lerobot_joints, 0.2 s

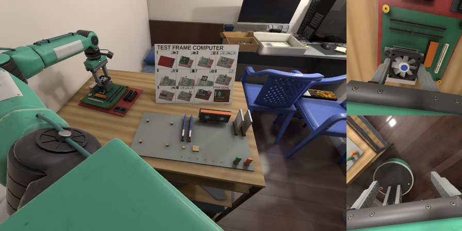R joints 113 56 -91 124 -69 97 -111, 441 -235 284, 0 0 -100, 0 -100 0, 110. L joints 55 92 -62 69 93 -83 -92, 413 813 101, 0 1 -100, -94 -35 0, 57. Torso joints 604. Base. Head 40 47. Camera 115 53 575, 52 44 -73, 64 -77 0
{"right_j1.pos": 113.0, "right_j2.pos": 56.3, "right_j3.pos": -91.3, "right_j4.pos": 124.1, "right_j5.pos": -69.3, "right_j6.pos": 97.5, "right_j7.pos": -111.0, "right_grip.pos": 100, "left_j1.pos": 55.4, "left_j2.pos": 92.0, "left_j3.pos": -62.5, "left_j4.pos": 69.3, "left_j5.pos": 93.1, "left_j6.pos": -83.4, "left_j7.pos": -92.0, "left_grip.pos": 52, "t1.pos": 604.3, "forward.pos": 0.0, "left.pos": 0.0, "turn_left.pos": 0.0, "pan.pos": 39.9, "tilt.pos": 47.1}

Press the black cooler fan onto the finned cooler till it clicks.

{"right_j1.pos": 113.0, "right_j2.pos": 56.3, "right_j3.pos": -91.3, "right_j4.pos": 124.0, "right_j5.pos": -69.3, "right_j6.pos": 97.5, "right_j7.pos": -111.0, "right_grip.pos": 100, "left_j1.pos": 55.4, "left_j2.pos": 91.9, "left_j3.pos": -62.4, "left_j4.pos": 69.4, "left_j5.pos": 93.1, "left_j6.pos": -83.5, "left_j7.pos": -91.9, "left_grip.pos": 43, "t1.pos": 604.3, "forward.pos": 0.0, "left.pos": 0.1, "turn_left.pos": 0.0, "pan.pos": 39.9, "tilt.pos": 47.1}
